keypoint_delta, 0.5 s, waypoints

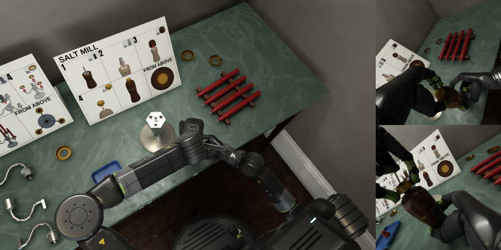R 75 994 351, -93 34 -17, -18 0 98, 38, tips 15 20 124, 24 72 125, 7 74 125, -10 43 56, -22 42 51. L 73 883 350, 0 100 0, -11 0 -99, 29, tips 15 -25 124, 24 -69 125, 6 -69 125, -10 -41 61, -21 -40 55. Base. Camera 1055, 5 91 41, 100 -6 0

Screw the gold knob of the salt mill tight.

R501500500497500516502499486t503536488i498481495m499484495r500499500l500500500 L502499500551500521449501480t500500500i500500500m500499500r500500503l500500502 B500500500
